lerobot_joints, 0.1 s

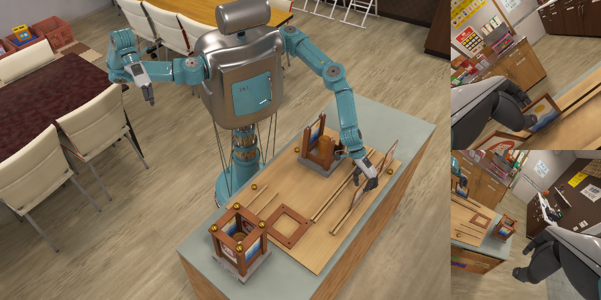R joints 78 111 -19 112 114 -101 14, 240 -470 1355, 1 0 -100, 100 0 1, 20, tips 15 22 124, 15 71 126, 7 43 74. L joints 87 12 -114 40 71 -44 71, 699 192 942, 4 -10 -99, -93 -38 1, 22, tips 15 -28 124, 21 -65 125, 4 -66 125. Torso joints 381. Base. Camera 1279 -565 2101, -65 22 -73, 42 90 -10
{"right_j1.pos": 77.7, "right_j2.pos": 111.2, "right_j3.pos": -18.6, "right_j4.pos": 111.6, "right_j5.pos": 113.6, "right_j6.pos": -100.6, "right_j7.pos": 13.8, "right_grip.pos": 21, "right_thumb_x.pos": 15.4, "right_thumb_y.pos": 21.8, "right_thumb_z.pos": 124.5, "right_index_x.pos": 15.1, "right_index_y.pos": 71.4, "right_index_z.pos": 125.7, "right_middle_x.pos": 6.6, "right_middle_y.pos": 43.0, "right_middle_z.pos": 74.0, "left_j1.pos": 86.9, "left_j2.pos": 12.1, "left_j3.pos": -113.8, "left_j4.pos": 40.0, "left_j5.pos": 70.8, "left_j6.pos": -43.9, "left_j7.pos": 70.9, "left_grip.pos": 23, "left_thumb_x.pos": 15.1, "left_thumb_y.pos": -28.2, "left_thumb_z.pos": 124.0, "left_index_x.pos": 21.2, "left_index_y.pos": -65.4, "left_index_z.pos": 125.3, "left_middle_x.pos": 3.8, "left_middle_y.pos": -65.8, "left_middle_z.pos": 125.1, "t1.pos": 380.9, "forward.pos": 0.0, "left.pos": 0.0, "turn_left.pos": 0.0}

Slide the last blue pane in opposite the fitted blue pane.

{"right_j1.pos": 77.7, "right_j2.pos": 111.2, "right_j3.pos": -18.7, "right_j4.pos": 111.6, "right_j5.pos": 113.6, "right_j6.pos": -100.6, "right_j7.pos": 13.8, "right_grip.pos": 21, "right_thumb_x.pos": 15.6, "right_thumb_y.pos": 21.6, "right_thumb_z.pos": 124.4, "right_index_x.pos": 15.9, "right_index_y.pos": 71.4, "right_index_z.pos": 125.6, "right_middle_x.pos": 5.7, "right_middle_y.pos": 43.5, "right_middle_z.pos": 73.4, "left_j1.pos": 86.3, "left_j2.pos": 11.7, "left_j3.pos": -113.7, "left_j4.pos": 39.1, "left_j5.pos": 70.6, "left_j6.pos": -43.5, "left_j7.pos": 70.7, "left_grip.pos": 24, "left_thumb_x.pos": 15.2, "left_thumb_y.pos": -27.9, "left_thumb_z.pos": 124.0, "left_index_x.pos": 21.2, "left_index_y.pos": -65.7, "left_index_z.pos": 125.5, "left_middle_x.pos": 3.8, "left_middle_y.pos": -65.8, "left_middle_z.pos": 125.0, "t1.pos": 381.0, "forward.pos": 0.1, "left.pos": -0.1, "turn_left.pos": 0.0}
